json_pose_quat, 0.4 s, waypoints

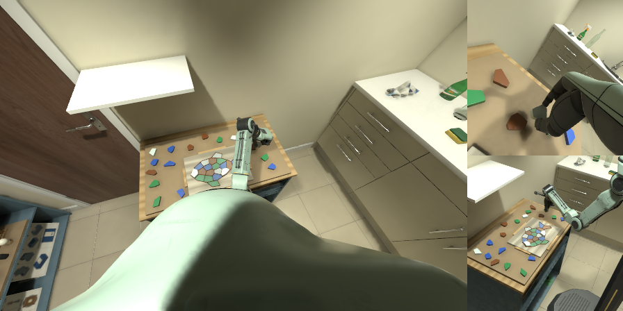R 625 -267 92, 1 0 -100, 21 -98 1, 18, tips 19 29 149, 20 80 150, 8 53 78, -14 50 70. Base. Camera 98 -12 862, 52 -9 -85, -17 -99 0
{"arm": {"position": [0.625, -0.267, 0.092], "rotation": [0.003, 0.994, 0.107, 0.002], "gripper": 0.018, "thumb": [0.019, 0.029, 0.149], "index": [0.020, 0.080, 0.150], "middle": [0.008, 0.053, 0.078], "ring": [-0.014, 0.050, 0.070]}, "base": [0.000, 0.000, 0.000]}

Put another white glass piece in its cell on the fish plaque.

{"arm": {"position": [0.583, -0.167, 0.092], "rotation": [0.001, 0.970, 0.243, 0.003], "gripper": 0.004, "thumb": [0.020, 0.037, 0.147], "index": [0.021, 0.072, 0.149], "middle": [0.008, 0.054, 0.076], "ring": [-0.014, 0.050, 0.069]}, "base": [0.000, 0.000, 0.001]}
